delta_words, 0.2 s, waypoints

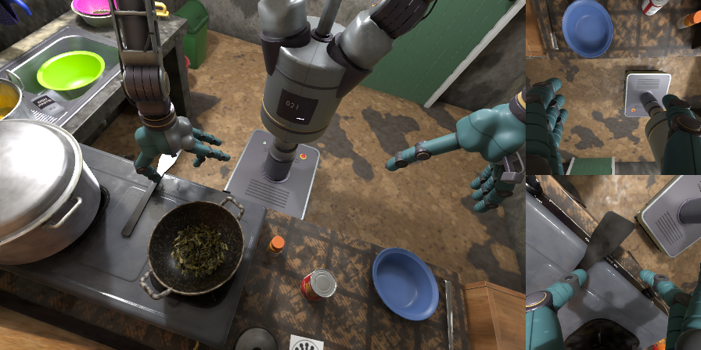R -190 733 464, 3 100 1, 88 -3 48, 110, tips 0 -71 232, 37 165 206, 0 67 234, -37 165 206. L 537 492 341, 0 100 0, -95 0 32, 202, tips 0 120 232, 37 -117 234, 0 -117 234, -37 -117 234. Camera 877, 12 84 53, 99 -14 0

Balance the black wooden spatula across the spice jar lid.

R right 1 down 2 away 1 tipaway 1 tipright 1 close 1t500501500i500500500m500500500r500500500 L right 0 tipaway 0
